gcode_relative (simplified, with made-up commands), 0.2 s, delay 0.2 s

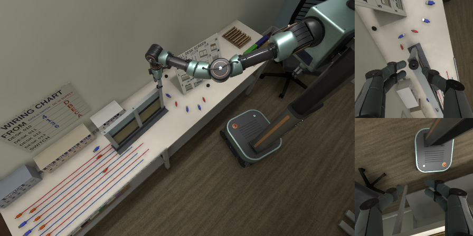R 130 -256 84, -5 4 -100, 2 100 4, 45, tips 0 -31 145, 12 30 146, -12 30 146. L 384 743 322, 2 -1 -100, -98 17 -2, 31, tips 0 25 145, 12 -23 147, -12 -24 147. Base. Camera -274 971 1271, 39 -21 -90, -47 -88 0

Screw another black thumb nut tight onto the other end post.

T1 G91 G1 X0.0 Y0.0 Z0.0 A0.0 B0.0 C0.0 S44.9
T2 G91 G1 X1.0 Y-3.6 Z0.4 A0.0 B0.0 C0.8 S33.3
T2 M100 (thumb) 0.0 2.1 0.5
T2 M100 (index) 0.0 -2.7 0.0
T2 M100 (middle) 0.0 -2.6 0.0
